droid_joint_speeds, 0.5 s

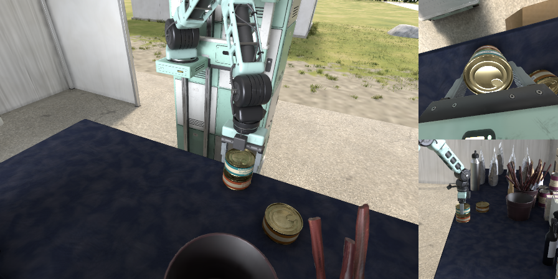R joints -51 51 -7 91 8 39 41, 608 288 71, 0 0 -100, 0 100 0, 86. Torso joints 640. Camera 1093 391 491, -76 -32 -57, -41 91 4

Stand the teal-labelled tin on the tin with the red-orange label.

[0.01, 0.04, 0.01, 0.00, 0.00, -0.03, 0.00, 0.31, 0.000]
